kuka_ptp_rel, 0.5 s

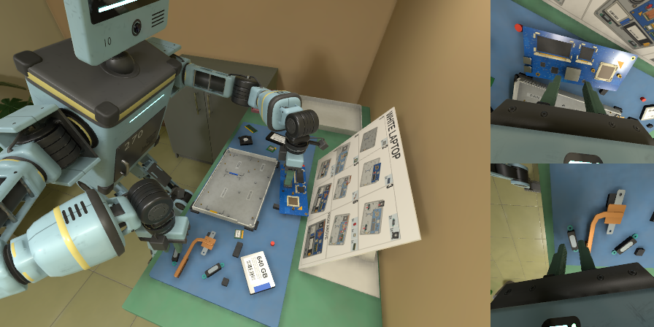R joints 132 68 -107 129 -89 83 -45, 394 -297 51, 0 0 -100, 96 28 0, 23. L joints 110 5 -71 53 76 -99 58, 629 49 66, -3 -5 -100, 21 -98 4, 43. Torso joints 387. Base. Camera 666 -494 646, -24 67 -71, 94 34 1

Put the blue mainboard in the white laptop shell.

R: PTP_REL {A1 -0.01, A2 0.03, A3 -0.01, A4 -0.01, A5 -0.01, A6 -0.01, A7 -0.05}
L: PTP_REL {A1 0.43, A2 -1.67, A3 -1.14, A4 -1.99, A5 -1.48, A6 0.01, A7 -0.24}
